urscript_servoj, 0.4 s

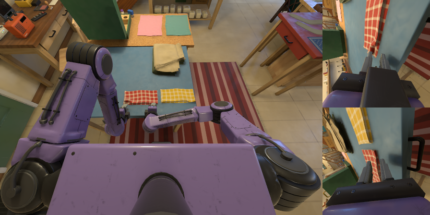R joints 51 12 78 105 -39 114 156, 410 51 823, 76 0 -65, -65 2 -76, 25. L joints 106 -10 -1 132 -22 94 -111, 404 238 819, 80 1 -59, -59 0 -80, 25. Torso joints 792. Base. Head 0 66. Camera 109 0 1484, 41 0 -91, 0 -100 0
servoj([0.8869, 0.2090, 1.3536, 1.8376, -0.6764, 1.9862, 2.7186]) # right
rq_move(186) # right
servoj([1.8460, -0.1730, -0.0165, 2.2976, -0.3906, 1.6481, -1.9355]) # left
rq_move(188) # left
set_torso([0.792])
set_base([0.000, 0.000, 0.0000])
set_head([-0.0014, 1.1534])

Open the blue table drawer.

servoj([0.9033, 0.4097, 1.5221, 2.0332, -0.4097, 1.9684, 2.6444]) # right
rq_move(170) # right
servoj([1.9085, -0.1378, -0.0231, 2.3714, -0.4109, 1.5945, -1.9258]) # left
rq_move(171) # left
set_torso([0.793])
set_base([0.000, 0.000, -0.0001])
